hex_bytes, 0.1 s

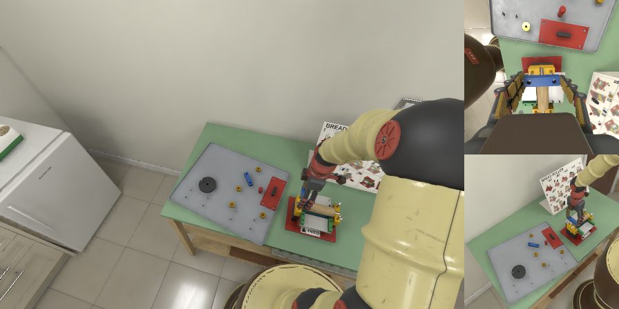R 294 785 401, 0 100 0, 26 0 96, 79. Base. Camera 974, 0 79 62, 100 0 0

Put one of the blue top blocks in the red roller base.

804802822800800800788800800800
